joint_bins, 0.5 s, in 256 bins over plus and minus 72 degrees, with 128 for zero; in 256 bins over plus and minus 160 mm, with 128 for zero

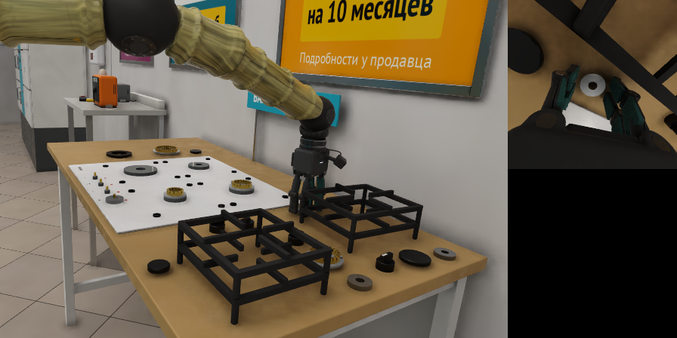R joints 96 31 53 49 -62 -69 -92, 984 -407 20, 0 1 -100, -98 -22 0, 54. Torso joints 657. Base. Camera 298 -1084 344, 59 77 -24, 81 -59 7

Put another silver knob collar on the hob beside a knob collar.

128 128 127 128 128 128 128 0 128 128 128 128
